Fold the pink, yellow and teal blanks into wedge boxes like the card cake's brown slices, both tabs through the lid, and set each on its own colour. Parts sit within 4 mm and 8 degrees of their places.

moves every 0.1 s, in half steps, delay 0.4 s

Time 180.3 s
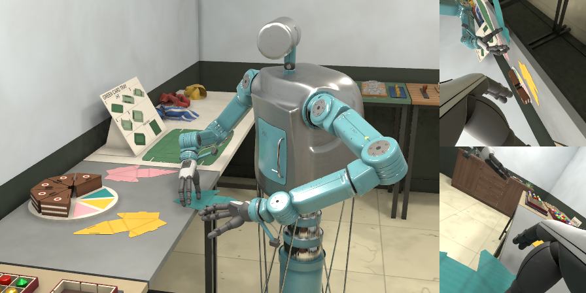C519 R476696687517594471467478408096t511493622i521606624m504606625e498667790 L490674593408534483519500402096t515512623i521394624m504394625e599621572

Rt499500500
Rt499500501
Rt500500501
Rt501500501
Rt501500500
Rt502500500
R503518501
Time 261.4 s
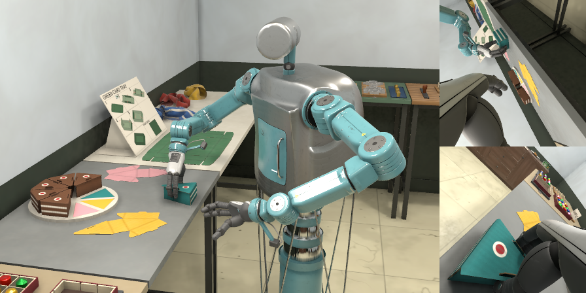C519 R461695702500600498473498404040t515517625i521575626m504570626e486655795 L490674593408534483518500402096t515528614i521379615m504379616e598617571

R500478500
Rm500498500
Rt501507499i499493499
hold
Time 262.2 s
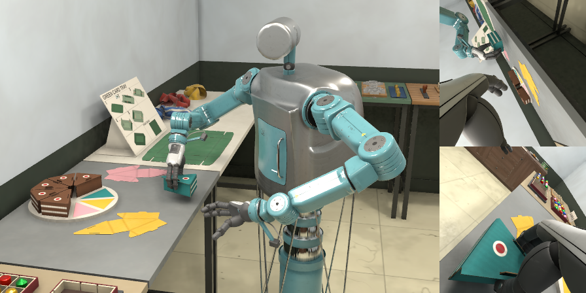C519 R461687702500600498473498404039t515519624i522575625m504571625e484652795 L490674593408534483518500402096t515528614i521379615m504379616e598617571

R412500538501460502500
R408500540501456502500
R410498539501456502500
R408498540501456502500
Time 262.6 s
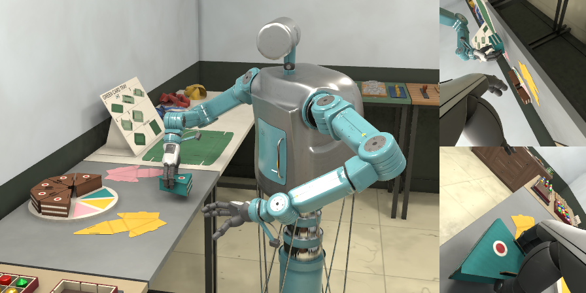C519 R455688704500600498482498402039t515519624i521575625m504571625e483650795 L490674593408534483518500402096t515528614i521379615m504379616e598617571

R409500537501456502500
R412502534500460504500
R416504528497464508500
R426506510492474521500
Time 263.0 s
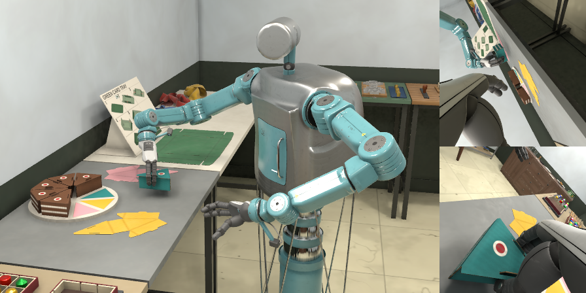C519 R436687712500600499513499401039t515519624i521575625m504571625e476646789 L490674593408534483518500402096t515528614i521379615m504379616e598617571

R436508488486488532500
R449514478489498529500
R460518478492500517500
R472518486497500508500
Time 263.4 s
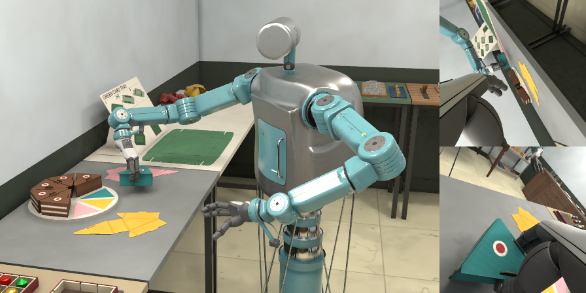C519 R419687719499600497538498408039t515519624i521575625m504571625e467641773 L490674593408534483518500402096t515528614i521379615m504379616e598617571

R486518493
R495512498
hold
hold
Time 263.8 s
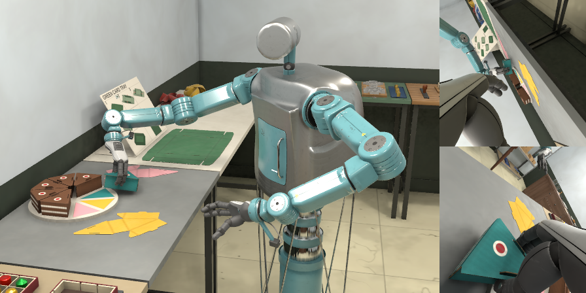C519 R405690715482597487547497412039t515519624i521575625m504571625e464639766 L490674593408534483518500402096t515528614i521379615m504379616e598617571

hold
Rt501506499i500495499
Rt500503500i500498500m500499500
Rt500499500i500501500m500501500
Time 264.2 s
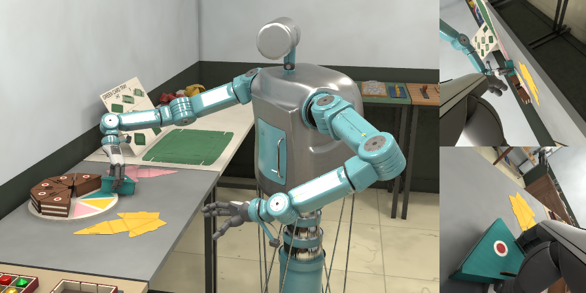C519 R403692714480597486547497412039t515519624i521575625m504571625e464639763 L490674593408534483518500402096t515528614i521379615m504379616e598617571

R500498500t500499500i500501500
Rt500498500i500502500m500502500
Rt500498500i500502500m500503500
R500500500t500496500i500504500m500506500
Rt500490500i500509500m500513500
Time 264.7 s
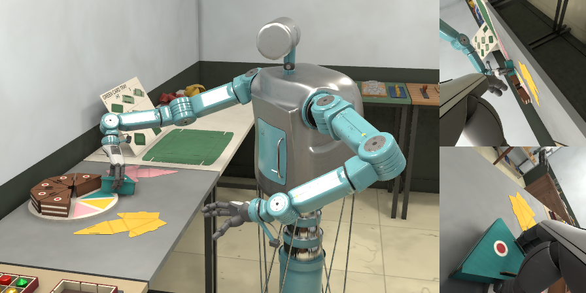C519 R403692714480597487547497412041t515518624i521577626m504572625e464639763 L490674593408534483518500402096t515528614i521379615m504379616e598617571

hold
Rt500494500i500505500
hold
hold
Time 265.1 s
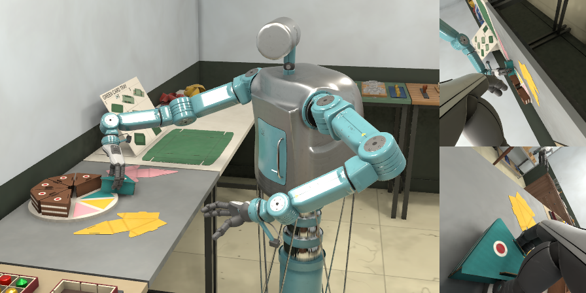C519 R403692714480597487547497412048t515515624i521580626m504576625e464639763 L490674593408534483518500402096t515528614i521379615m504379616e598617571

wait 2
R500498500
R500496500
R503494501
R503490501
R503488503
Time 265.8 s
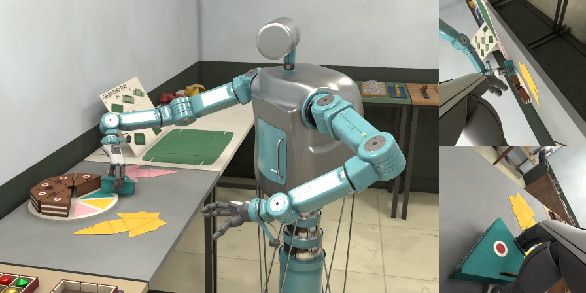C519 R403692714480597487547497412063t515508624i521586626m504586625e464639763 L490674593408534483518500402096t515528614i521379615m504379616e598617571

R504476505
R509466507498500501500
R527470517495494513500
R548486529491486526500
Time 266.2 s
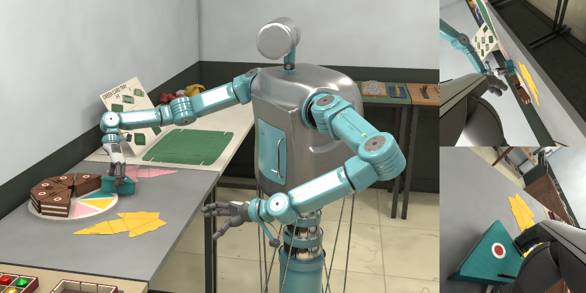C519 R404690714480597487547497412063t515508624i521586626m504586625e464639764 L490674593408534483518500402096t515528614i521379615m504379616e598617571

R563502540486482534500e562532619
R570512541484478538500
R560524533486480532500
R542534521491486524500
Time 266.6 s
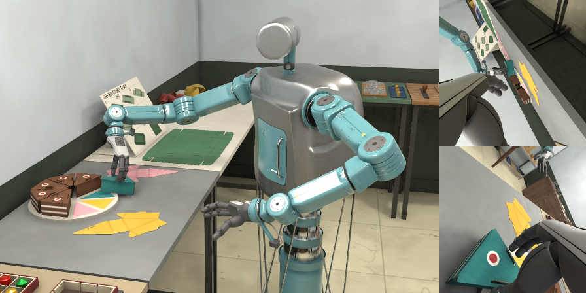C519 R408685717475595484549499413063t515508624i521586626m504586625e466640772 L490675593408534483518500402096t515528614i521379615m504379616e598617571

R523542512495492513500
R511546506497496508500
R505534502
hold
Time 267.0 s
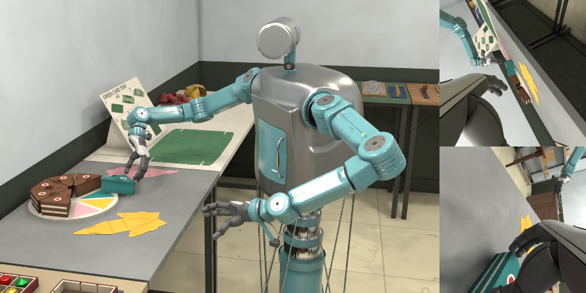C519 R420688724455584470560504420063t515508624i521586626m504586625e480646795 L490674593408534483518500402096t515528614i521379615m504379616e598617571

R500502500
hold
hold
R494500496
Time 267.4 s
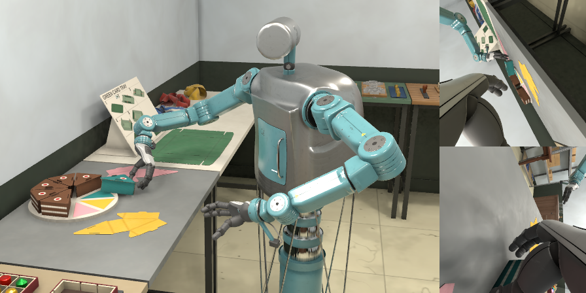C519 R422695725452581467562506422063t515508624i521586626m504586625e485649798 L490674593408534483518500402096t515528614i521379615m504379616e598617571

R485500491
R479496487500498500500
R477492488
R479490487
R479490487
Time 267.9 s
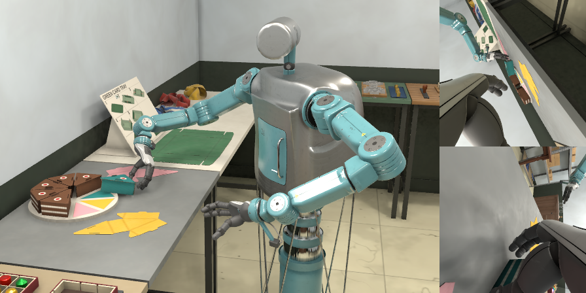C519 R421695725452581467562505422063t515508624i521586626m504586625e484649798 L490674593408534483518500402096t515528614i521379615m504379616e598617571

R479490487
R480490489
R479492487
R477496488
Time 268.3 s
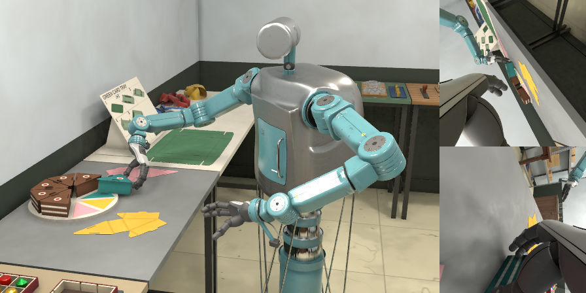C519 R416694722452581467563505423063t515508624i521586626m504586625e481650793 L490674593408534483518500402096t515528614i521379615m504379616e598617571

R477500486
R477500486
R476498484
R477498486500502500500
